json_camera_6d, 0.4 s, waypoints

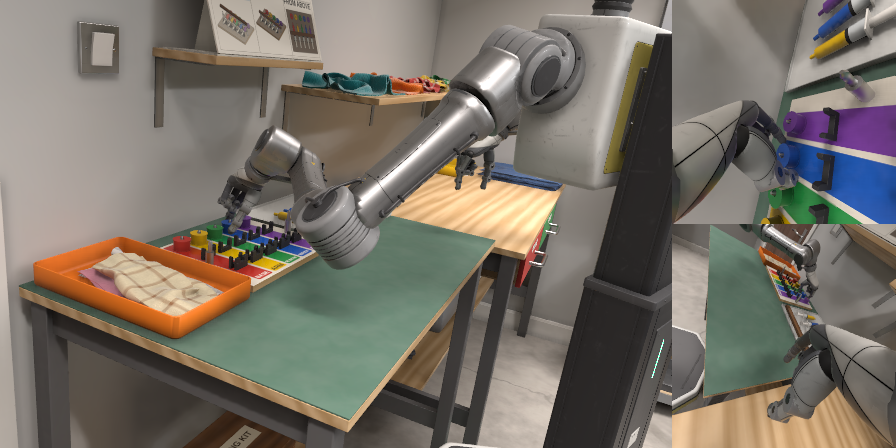R 366 -106 1518, -11 95 29, -91 2 -41, 47, tips 12 8 134, 16 94 136, 7 47 81, -11 43 71. L -238 -1 1276, -45 88 13, 36 32 -88, 29, tips 13 -19 134, 16 -82 135, 7 -47 80, -11 -43 71. Base. Camera 434, 11 -95 -29
{"right": {"position": [0.366, -0.106, 1.518], "rotation": [0.394, 0.308, -0.866, -0.913, 0.021, -0.408], "gripper": 0.047, "thumb": [0.012, 0.008, 0.134], "index": [0.016, 0.094, 0.136], "middle": [0.007, 0.047, 0.081], "ring": [-0.011, 0.043, 0.071]}, "left": {"position": [-0.238, -0.001, 1.276], "rotation": [0.818, 0.344, 0.461, 0.362, 0.316, -0.877], "gripper": 0.029, "thumb": [0.013, -0.019, 0.134], "index": [0.016, -0.082, 0.135], "middle": [0.007, -0.047, 0.080], "ring": [-0.011, -0.043, 0.071]}, "base": [0.000, 0.000, 0.000]}

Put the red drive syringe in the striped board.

{"right": {"position": [0.366, -0.106, 1.518], "rotation": [0.395, 0.308, -0.866, -0.913, 0.021, -0.409], "gripper": 0.047, "thumb": [0.012, 0.008, 0.134], "index": [0.016, 0.093, 0.136], "middle": [0.007, 0.047, 0.080], "ring": [-0.011, 0.043, 0.072]}, "left": {"position": [-0.232, -0.032, 1.268], "rotation": [0.821, 0.342, 0.457, 0.358, 0.315, -0.879], "gripper": 0.029, "thumb": [0.013, -0.019, 0.134], "index": [0.016, -0.082, 0.135], "middle": [0.007, -0.047, 0.079], "ring": [-0.011, -0.043, 0.071]}, "base": [0.000, 0.000, 0.000]}
